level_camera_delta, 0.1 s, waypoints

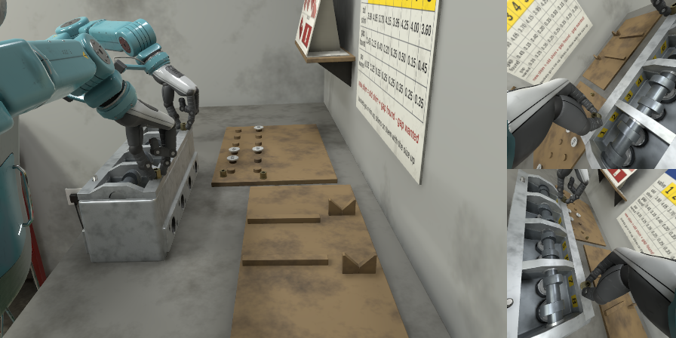R -181 282 709, 0 100 -1, 73 1 68, 2, tips 12 35 124, 16 58 125, 7 44 64. L -177 283 997, 0 100 0, -96 0 30, 2, tips 15 -34 124, 16 -58 125, 6 -44 65. Base. Camera 430, -2 38 93, 100 4 0

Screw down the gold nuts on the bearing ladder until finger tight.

R498500502501568499498t506513496i502487495m500501499 L500500500500568500498t501486495i503515494m500500497 B500500500
